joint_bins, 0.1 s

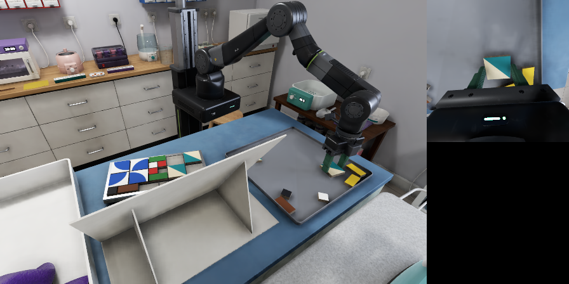R joints -3 67 45 0 68 23, 757 -26 25, 0 -1 -100, 33 94 -1, 57. Torso joints 495. Base. Camera 944 -711 541, -62 52 -58, 64 77 1

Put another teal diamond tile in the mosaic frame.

128 126 128 128 130 129 108 128 128 128 128
